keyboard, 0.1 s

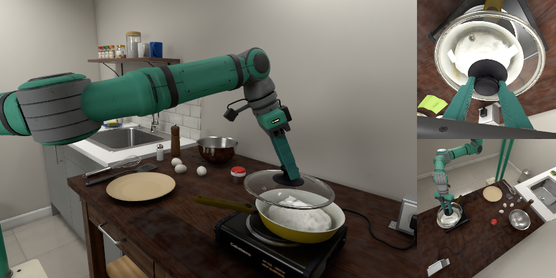R 211 237 619, 43 90 1, -1 -1 100, 44. Camera 459, 1 25 97, 100 -2 0

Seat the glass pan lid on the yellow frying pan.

> d6 f2 s4 x10
